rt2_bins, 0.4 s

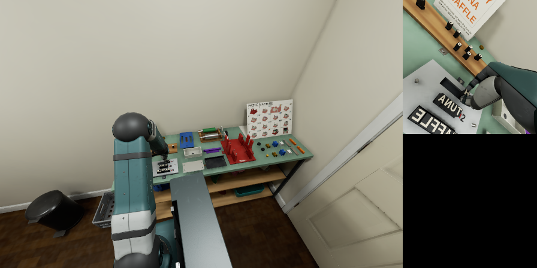R 4 -539 41, -2 12 -99, -7 -99 -12, 5, tips 15 32 124, 16 60 125, 7 44 71. Base. Head -105 41. Camera -82 91 797, -20 -73 -66, -97 26 0

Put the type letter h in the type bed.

0 126 131 126 107 132 128 253 128 128 128 128 128 128 128 128 128 128 128 128 128 128
